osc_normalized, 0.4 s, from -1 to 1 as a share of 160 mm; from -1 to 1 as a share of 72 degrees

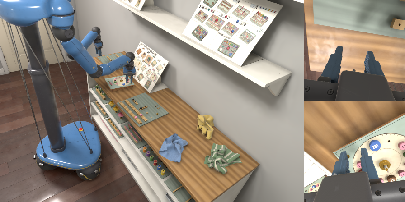R 518 23 864, 1 0 -100, -98 19 -1, 26. L 336 473 904, 6 4 -100, 25 -97 -3, 44. Base. Camera 117 -1449 1862, 31 73 -61, 94 -32 10

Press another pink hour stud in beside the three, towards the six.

[-0.006, -0.440, 0.000, -0.003, 0.003, 0.229, 0.45, 0.000, 0.000, 0.000, 0.000, 0.000, 0.000, 0.06, 0.000, 0.000, 0.000]
